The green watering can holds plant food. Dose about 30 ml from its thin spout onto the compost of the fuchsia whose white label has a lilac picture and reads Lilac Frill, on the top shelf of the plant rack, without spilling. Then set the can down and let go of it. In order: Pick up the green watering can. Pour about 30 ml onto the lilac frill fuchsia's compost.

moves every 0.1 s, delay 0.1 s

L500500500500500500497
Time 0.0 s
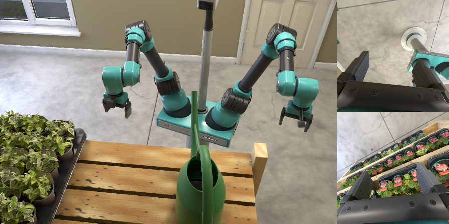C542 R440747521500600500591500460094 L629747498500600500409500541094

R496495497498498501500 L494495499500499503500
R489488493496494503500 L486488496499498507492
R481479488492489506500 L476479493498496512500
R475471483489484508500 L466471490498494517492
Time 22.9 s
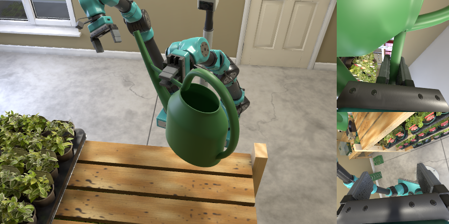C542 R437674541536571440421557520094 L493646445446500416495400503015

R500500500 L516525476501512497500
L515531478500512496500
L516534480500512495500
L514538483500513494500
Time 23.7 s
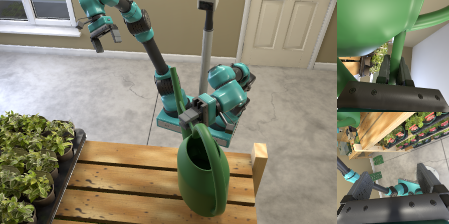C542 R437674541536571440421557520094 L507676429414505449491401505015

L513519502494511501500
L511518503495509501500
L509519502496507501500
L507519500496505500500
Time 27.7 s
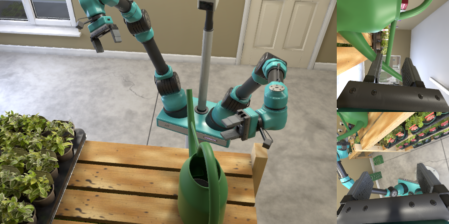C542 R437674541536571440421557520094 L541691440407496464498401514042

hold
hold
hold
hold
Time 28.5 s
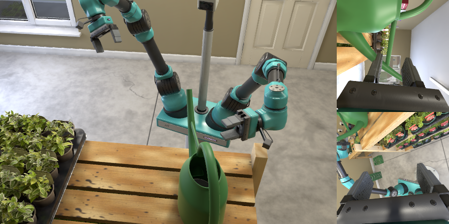C542 R437674541536571440421557520094 L540692440407497464498401514042

hold
hold
hold
hold
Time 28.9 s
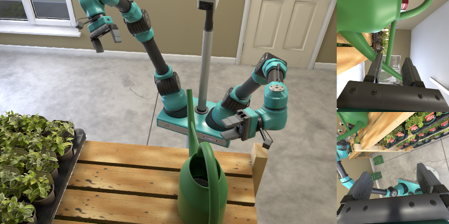C542 R437674541536571440421557520094 L540692440407497464498401514042

hold
hold
hold
hold
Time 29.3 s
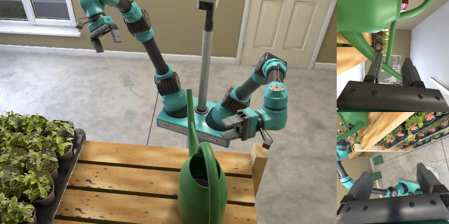C542 R437674541536571440421557520094 L540692440407497464498401514042

done
